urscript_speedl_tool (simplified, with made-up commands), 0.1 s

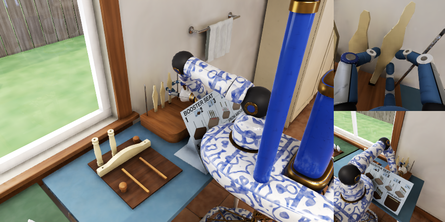R 7 703 1291, -73 -1 68, 68 9 73, 30, tips 0 -28 147, 17 12 144, -17 12 144. Base. Camera 867, -2 55 83, 100 3 0

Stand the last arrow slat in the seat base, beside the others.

speedl(in_tool([-0.031, 0.001, 0.004, 0.00, 0.00, 0.00]), a=5)
rq_move(228)
set_thumb([0.000, 0.000, 0.000])
set_index([0.000, 0.000, 0.000])
set_middle([0.000, 0.000, 0.000])
set_base([0.000, 0.000, 0.00])
